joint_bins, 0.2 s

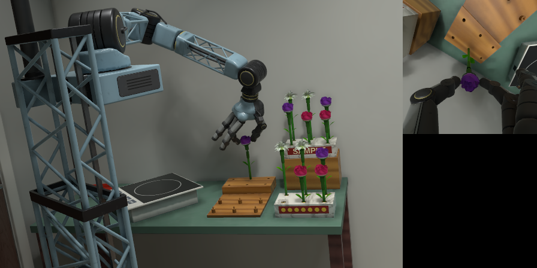R joints -44 87 -62 113 -67 -82 -51, 657 59 205, 13 38 -91, -92 39 3, 41, tips 0 -33 176, 30 106 171, 0 31 178, -30 114 166. Torso joints 846. Camera -715 -1321 666, 63 75 -21, 74 -66 -13

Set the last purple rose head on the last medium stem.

128 129 129 128 129 128 127 42 128 128 128 128 128 128 128 128 128 128 128 128 128
